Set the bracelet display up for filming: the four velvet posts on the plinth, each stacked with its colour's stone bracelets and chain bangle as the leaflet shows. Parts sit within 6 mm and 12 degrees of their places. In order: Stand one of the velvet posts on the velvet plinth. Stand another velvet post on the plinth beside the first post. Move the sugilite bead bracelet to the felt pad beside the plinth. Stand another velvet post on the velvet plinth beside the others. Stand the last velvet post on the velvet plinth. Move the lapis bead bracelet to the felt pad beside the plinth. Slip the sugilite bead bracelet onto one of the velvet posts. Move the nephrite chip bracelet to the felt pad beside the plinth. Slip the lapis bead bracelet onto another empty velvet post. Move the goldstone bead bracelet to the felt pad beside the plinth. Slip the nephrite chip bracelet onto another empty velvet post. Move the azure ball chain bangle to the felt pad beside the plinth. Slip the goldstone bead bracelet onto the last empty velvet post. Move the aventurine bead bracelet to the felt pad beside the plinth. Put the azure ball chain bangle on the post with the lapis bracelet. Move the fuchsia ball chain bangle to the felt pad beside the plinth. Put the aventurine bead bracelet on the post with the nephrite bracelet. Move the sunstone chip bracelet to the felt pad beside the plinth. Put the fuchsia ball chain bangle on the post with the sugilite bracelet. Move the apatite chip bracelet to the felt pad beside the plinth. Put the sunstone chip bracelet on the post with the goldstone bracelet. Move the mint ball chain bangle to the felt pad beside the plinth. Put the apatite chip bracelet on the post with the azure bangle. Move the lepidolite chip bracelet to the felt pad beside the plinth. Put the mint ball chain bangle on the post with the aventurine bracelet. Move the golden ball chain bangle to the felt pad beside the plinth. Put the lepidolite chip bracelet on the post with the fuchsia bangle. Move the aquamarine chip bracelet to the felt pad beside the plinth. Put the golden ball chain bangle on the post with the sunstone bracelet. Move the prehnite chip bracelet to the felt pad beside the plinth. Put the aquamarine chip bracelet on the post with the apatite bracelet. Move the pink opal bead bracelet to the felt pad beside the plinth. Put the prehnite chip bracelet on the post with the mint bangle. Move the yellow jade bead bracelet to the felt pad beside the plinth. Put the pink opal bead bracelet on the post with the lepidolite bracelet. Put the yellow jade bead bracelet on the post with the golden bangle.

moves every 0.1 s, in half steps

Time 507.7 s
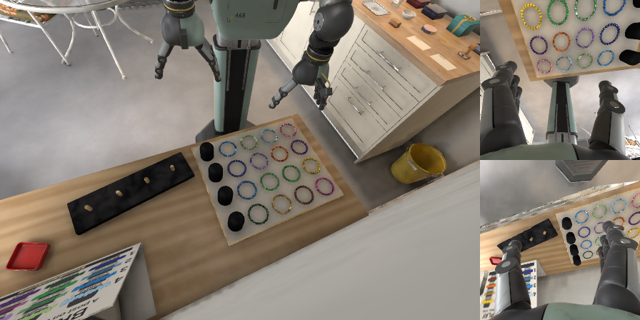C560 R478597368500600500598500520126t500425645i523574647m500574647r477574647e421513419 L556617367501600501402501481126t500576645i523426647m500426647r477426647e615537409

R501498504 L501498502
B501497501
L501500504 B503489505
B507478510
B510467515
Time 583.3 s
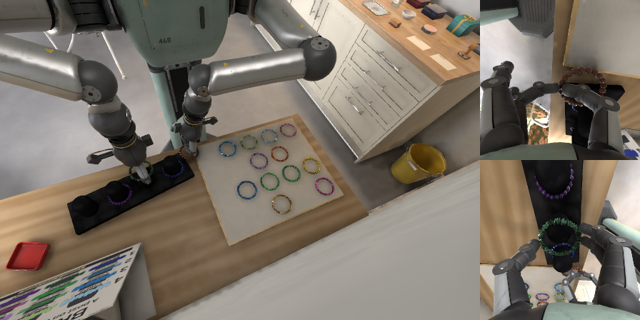C560 R443651324499600501446499584065t500458645i523538646m500541647r477579645e377549325 L469670359475597500544511411002t500512628i523422645m500492630r477422645e557583371

L503498503
R503498503
hold
hold
R501512502 L500520500
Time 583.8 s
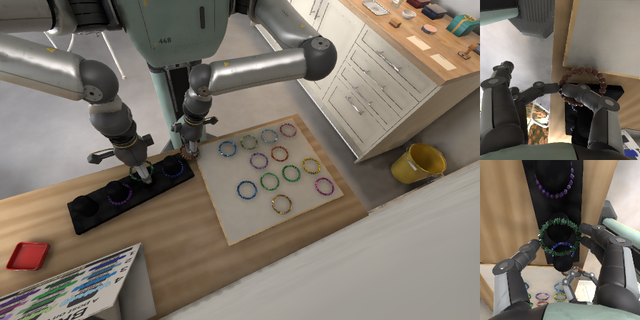C560 R444651324499600501446499584065t500458645i523538646m500541647r477579645e377549325 L469670359475597500544511411002t500512628i523422645m500492630r477422645e557583371

R501526502 L499538498t500491494m500514492
R501532502 L499530498t500497498m500505498
R501532502 L500510500t500501500m500500501
R499536504 Lm500499500
R499540504 Lt500502500
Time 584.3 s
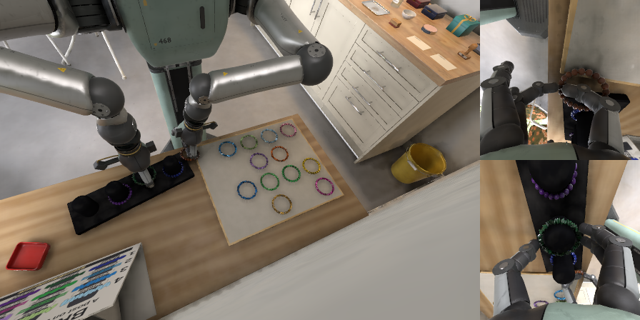C560 R444660324499600501446499584065t500458645i523538646m500541647r477579645e379554322 L469676359475597500543511411004t500512628i523422645m500490632r477422645e556586371

R501542504e506542485 Lm500499499
R501542502500500500500t500511499i500492499m500491499r500499500e504544486 Lt500504500m500497499
R501526502t500504500i500497500m500497500r500499500 Lt500507501i500492496m500493499r500492496
R501508504t500499500i500501500m500501500r500501500 Lt500505501i500486492r500487493
Rr500501500 Lt500502501i500481488m500497500r500486492
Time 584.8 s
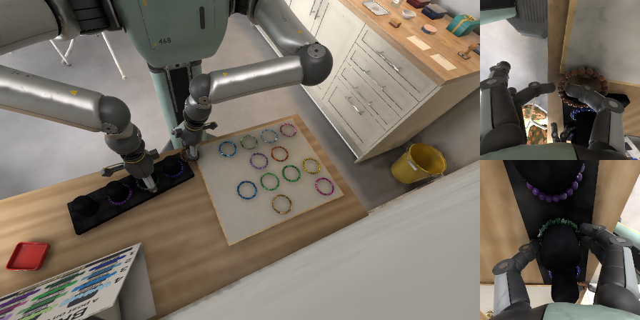C560 R444669324499600501446498584067t500457645i523539646m500542647r477579645e380561320 L469676358475597500543511411016t500518628i523415642m500485630r477415641e556586371

Rt500499500i500501500m500501500 Li500487491r500487492
Ri500501500m500501500 Li500489492r500489492
Rt500497500i500503500m500503500 Lr500492493
Rt500494500i500508500m500505500r500507496 Li500496497r500495496
Rt500495500i500507500m500504500r500513492 Lr500497497
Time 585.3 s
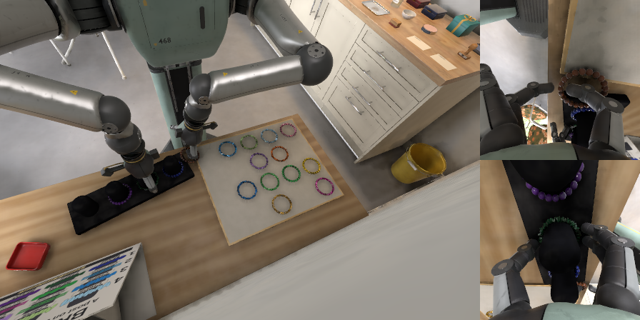C560 R444669324499600501446498584074t500453645i523543646m500545647r477581644e380561320 L469676359475597500543511411017t500518629i523398630m500484630r477399630e556586371

Rt500498500m500502500r500517489 Li500499499
Rr500513491 L503488503
Rr500510492 L508470506r500498498
R503488503r500507495 L520466510499510498500r500498498
R507472508 L537478517501524497500
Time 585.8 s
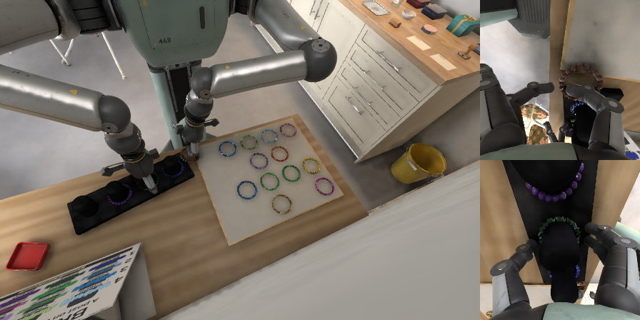C560 R444668324499600501446498584077t500452645i523547646m500547647r477600631e380561320 L471671359475597500541511409016t500518629i523399630m500484630r477402633e558583371

R520454521 L551490521503534497500
R541440535499500503500r500501499 L554496522503538497500r500498498
R556434546498500505500 L554498522501540496500
R560436551498500505500 L554498522501538496500
R561456555497500503500e585462501 L554498522501538496500
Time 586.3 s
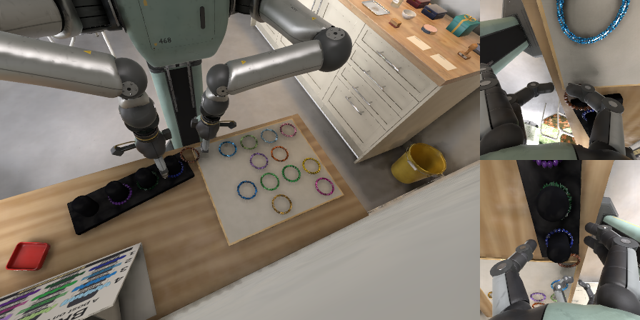C560 R455653333497600500446498584077t500452645i523547646m500547647r477602629e392551320 L485670365480598510508511401016t500518629i523399630m500484630r477404635e566579377

R567488560497500503500e600478496 L552498522501538496500
R567520562499500504500e614500493 L551496521501538496500
R564542558499500504500 L553498520501538496500
R557550548497500503500 L551498521501536496500
R546546541 L549498521500536494500e515476514
